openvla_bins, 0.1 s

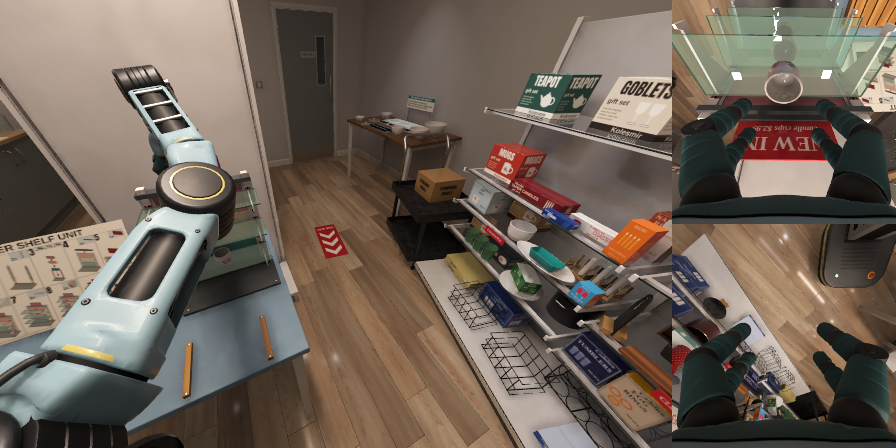R 521 398 141, 0 81 59, -94 -20 28, 68, tips 19 -42 131, 19 42 131, -19 42 131, -19 -42 131. L -401 -138 607, -15 55 82, -91 25 -34, 66, tips 18 41 131, 19 -41 131, -19 -41 131, -19 41 131. Base. Head 20 36. Camera 1458, 0 -81 -59

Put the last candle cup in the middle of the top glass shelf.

128 128 128 128 128 128 156 128 128 128 128 128 128 128 128 128 128 128 128 128 128 128 128 128 128 151 128 128 128 128 128 128 128 128 128 128 128 128 128 128 128 128 128
